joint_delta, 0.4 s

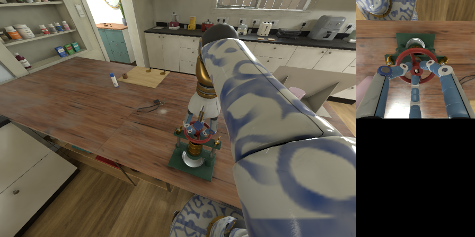R joints 29 -19 52 96 16 96 -38, 286 201 233, -1 2 -100, 49 87 1, 20, tips 0 -16 146, 17 8 147, -17 8 146. Torso joints 421. Base. Head 20 46. Camera 16 179 557, 65 24 -72, 34 -94 0

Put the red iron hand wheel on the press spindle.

R496497499517502485499505t500497500i502502500m498502500 B500500500
